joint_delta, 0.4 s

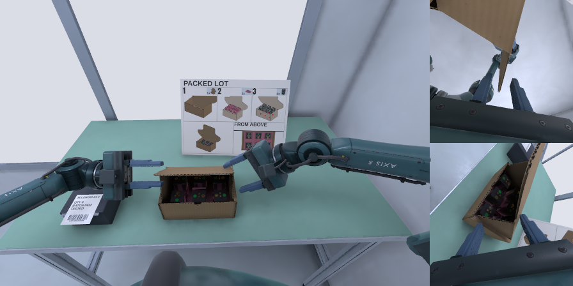R joints 58 68 -77 124 -99 37 -84, 418 -145 157, 32 64 -69, 60 43 68, 70. L joints 56 44 -78 86 -11 65 25, 418 51 220, -26 -96 8, 67 -12 73, 36. Torso joints 487. Base. Camera 111 -18 572, 73 -16 -67, -21 -98 0

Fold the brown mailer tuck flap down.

R500500500500500502500499 L500500500500500499500464 B500500500
